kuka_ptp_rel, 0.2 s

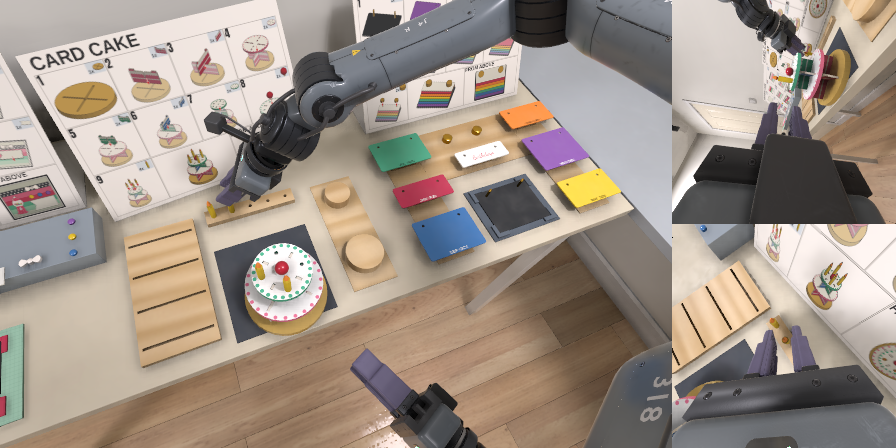R joints 78 35 -108 86 -28 -15 -84, 620 -109 67, 48 36 -80, 61 -79 0, 24. L joints -41 3 -58 108 46 30 -106, 243 -28 121, 100 -6 -1, -1 1 -100, 20. Torso joints 539. Base. Camera 231 82 646, 30 -41 -86, -75 -65 5

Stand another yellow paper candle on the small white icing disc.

R: PTP_REL {A1 -0.67, A2 -1.12, A3 -1.97, A4 -1.82, A5 2.40, A6 0.53, A7 -0.23}
L: PTP_REL {A1 0.05, A2 -0.05, A3 -0.03, A4 0.02, A5 -0.02, A6 -0.05, A7 -0.06}
L: GRIP(19.9)
